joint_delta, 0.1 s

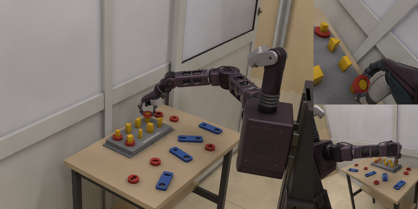R joints 87 69 -98 75 85 -43 13, 563 -429 71, -1 2 -100, 100 -5 -1, 38, tips 12 13 105, 20 64 105, 5 63 105, -9 36 47, -18 35 43. Torso joints 601. Base. Camera 111 1399 1051, 20 -87 -44, -97 -24 5

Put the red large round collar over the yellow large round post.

R475492497489498528501485t501516498i499492499m500492498r500500500l500500500
